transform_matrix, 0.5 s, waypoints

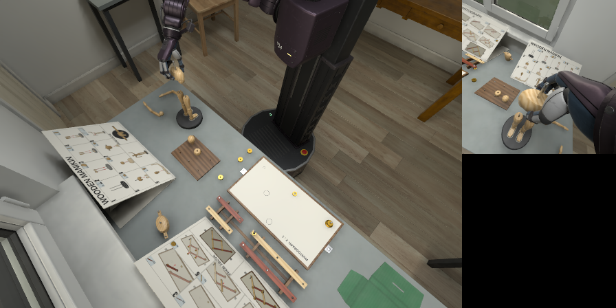R 526 -128 998, -7 34 -94, 98 21 0, 36, tips 13 14 105, 20 62 105, 6 63 105, -9 35 47, -18 35 42. Base. Camera 693 535 1606, -23 -40 -89, -84 53 -2
matrix: -0.199 0.978 -0.069 0.526 0.918 0.210 0.336 -0.128 0.343 0.004 -0.939 0.998; gripper: 0.036; thumb: 0.013 0.014 0.105; index: 0.020 0.062 0.105; middle: 0.006 0.063 0.105; ring: -0.009 0.035 0.047; little: -0.018 0.035 0.042
base: 0.000 0.000 0.000

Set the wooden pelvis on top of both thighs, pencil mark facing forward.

matrix: -0.199 0.978 -0.068 0.527 0.918 0.210 0.337 -0.129 0.343 0.004 -0.939 0.952; gripper: 0.021; thumb: 0.014 0.024 0.103; index: 0.020 0.057 0.104; middle: 0.005 0.059 0.104
